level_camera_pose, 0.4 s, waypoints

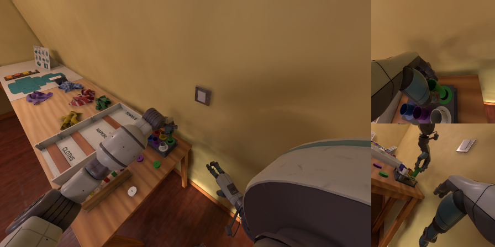R 151 669 261, -21 82 54, -30 -58 76, 119, tips 21 -14 152, 30 130 154, 6 130 154. L -105 605 529, 0 100 0, -15 0 -99, 27, tips 22 -33 153, 34 -80 154, 9 -80 154. Camera 742, 0 70 71, 100 0 0
R538667315479582554470442576119t500500500i500500500m500500500 L474651382500600500485500401027t500500500i500500500m500500500

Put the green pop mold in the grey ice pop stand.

L473657383501600501485501401012t501488497i499506498m500506498
